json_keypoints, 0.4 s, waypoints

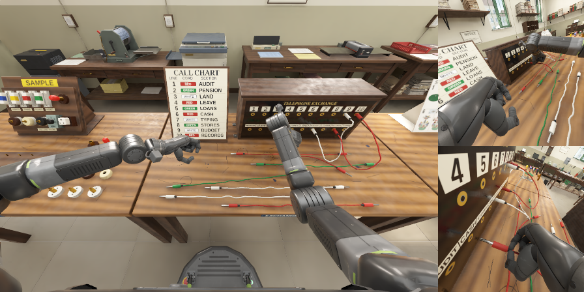R 606 -344 69, 32 -5 -95, -13 -99 0, 0, tips 16 37 107, 19 53 109, 7 46 62, -10 43 56, -22 42 51. L 451 93 155, 1 -52 -85, -77 54 -34, 7, tips 18 -31 106, 18 -63 108, 7 -44 74, -10 -40 66, -22 -39 60. Base. Head 0 46. Camera 84 1 610, 68 0 -73, 0 -100 0
{"right": {"points": [567.4, -338.3, 182.3, 606.9, -334.0, 68.6, 604.2, -353.8, 68.7], "thumb": [16.4, 37.0, 106.7], "index": [19.2, 52.8, 108.7], "middle": [6.7, 45.6, 62.2], "ring": [-10.0, 43.4, 55.5], "little": [-22.0, 42.0, 50.7]}, "left": {"points": [449.6, 155.6, 257.1, 440.4, 100.4, 150.1, 461.3, 85.9, 159.2], "thumb": [17.7, -31.3, 106.3], "index": [17.9, -62.9, 107.7], "middle": [6.5, -43.7, 74.4], "ring": [-10.0, -40.0, 66.1], "little": [-21.5, -38.8, 59.9]}, "base": [0.0, 0.0, 0.000], "head": [0.001, 0.800]}

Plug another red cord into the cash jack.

{"right": {"points": [576.6, -340.1, 182.3, 612.9, -334.1, 67.7, 610.6, -354.0, 67.7], "thumb": [18.3, 44.8, 102.8], "index": [20.3, 46.4, 105.0], "middle": [6.7, 45.2, 62.6], "ring": [-10.2, 42.8, 56.0], "little": [-21.5, 41.5, 51.2]}, "left": {"points": [448.6, 156.1, 257.1, 439.4, 101.0, 150.0, 460.4, 86.4, 159.2], "thumb": [17.8, -30.7, 106.5], "index": [17.9, -62.7, 107.7], "middle": [5.8, -44.0, 74.8], "ring": [-10.1, -40.2, 65.5], "little": [-21.4, -38.8, 59.8]}, "base": [0.1, -0.1, 0.000]}
